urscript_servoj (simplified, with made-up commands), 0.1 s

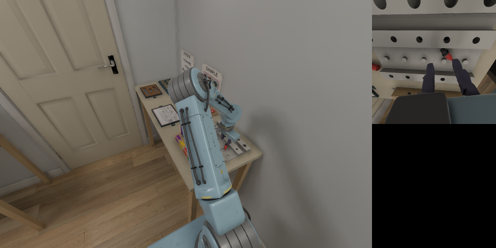R joints 3 47 -50 112 46 49 -23, 450 -301 38, 9 -7 -99, -97 -21 -7, 33. Torso joints 491. Camera 14 147 663, 67 -34 -66, -45 -89 0
servoj([0.0444, 0.8279, -0.8775, 1.9624, 0.7951, 0.8532, -0.3958])
rq_move(137)
set_torso([0.491])

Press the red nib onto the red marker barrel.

servoj([0.0540, 0.8283, -0.8615, 1.9881, 0.8598, 0.7831, -0.4352])
